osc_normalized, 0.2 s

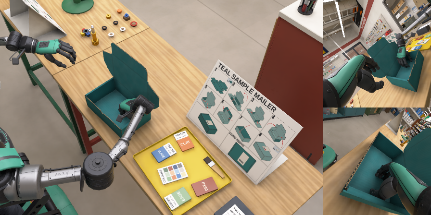R 595 -90 838, -1 1 -100, -2 100 1, 43, tips 16 19 124, 20 76 125, 4 78 125, -12 78 121, -27 80 109. L 488 174 1036, 45 -36 -82, -63 52 -57, 37, tips 15 -21 124, 21 -73 125, 4 -73 125, -12 -73 121, -27 -75 109. Base. Camera 176 -874 2048, 37 49 -79, 79 -61 0

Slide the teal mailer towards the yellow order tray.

[0.000, 0.000, 0.000, 0.000, 0.000, 0.000, -0.05, -0.002, -0.006, -0.001, 0.007, 0.008, 0.000, 0.000, 0.000, 0.000, 0.000, 0.000, 0.000, 0.000, 0.000, 0.000, 0.000, 0.000, 0.000, 0.000, 0.000, 0.000, 0.22, 0.000, 0.000, 0.000, 0.000, 0.000, 0.000, 0.000, 0.000, 0.000, 0.000, 0.000, 0.000, 0.000, 0.000, 0.000, 0.028, -0.030, -0.003]
